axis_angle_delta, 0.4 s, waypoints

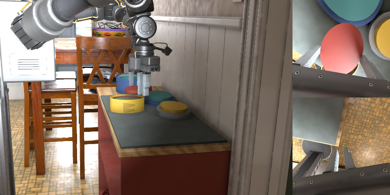R 409 -320 206, 0 0 -100, 40 -92 0, 15. L 522 202 115, 1 1 -100, 46 -89 0, 105. Base. Camera 134 -1386 451, 25 94 -23, 97 -25 2

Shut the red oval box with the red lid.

right position: 0.0 0.0 0.0
left position: -6.0 -4.1 -0.4; rotation: -0.01 0.01 -1.00 26.4; gripper: 9.4
base: 0.0 0.0 0.0
